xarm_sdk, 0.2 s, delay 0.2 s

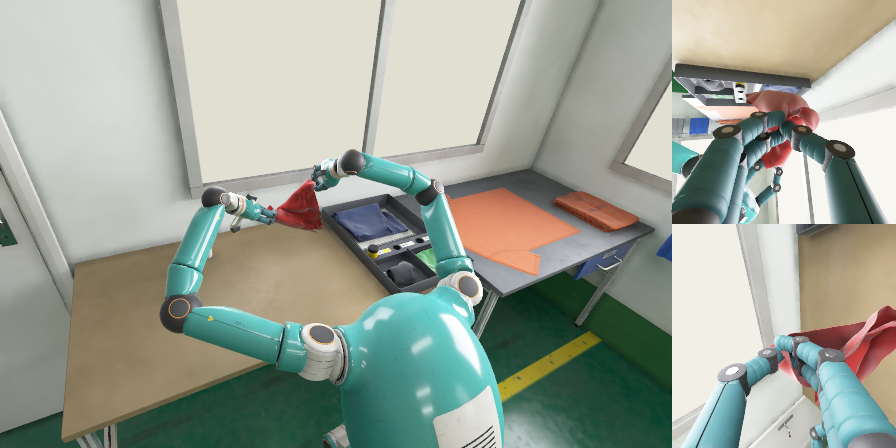R 614 -2 1167, 78 10 -62, -62 6 -78, 0, tips 0 -4 146, 12 -2 144, -12 6 148. L 573 172 1098, 33 -76 -56, 94 31 13, 0, tips 0 4 143, 12 -7 145, -12 -4 145. Base. Camera -362 509 1727, 70 -45 -55, -49 -87 8
right.set_servo_cartesian([614.0, -1.8, 1167.0, -128.3, 6.2, -87.3])
right.set_gripper_position(0)
right.move_thumb(0.0, -4.2, 145.8)
right.move_index(11.5, -1.8, 144.2)
right.move_middle(-11.5, 5.6, 148.0)
left.set_servo_cartesian([573.2, 171.9, 1097.8, 167.3, 55.1, 97.8])
left.set_gripper_position(0)
left.move_thumb(0.0, 4.1, 142.9)
left.move_index(11.5, -6.7, 145.3)
left.move_middle(-11.5, -3.5, 144.6)
base.move(0.0, 0.0, 0.0)

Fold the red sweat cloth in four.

right.set_servo_cartesian([615.4, 2.7, 1188.2, -125.5, 0.3, -89.1])
right.move_thumb(0.0, 21.6, 129.9)
right.move_index(11.5, -15.6, 136.3)
right.move_middle(-11.5, -16.8, 136.3)
left.set_servo_cartesian([574.9, 173.0, 1074.3, 180.0, 57.9, 110.7])
left.move_thumb(0.0, -13.5, 132.7)
left.move_index(11.5, 8.9, 137.6)
left.move_middle(-11.5, 9.5, 137.6)
base.move(0.0, 0.2, 0.0)
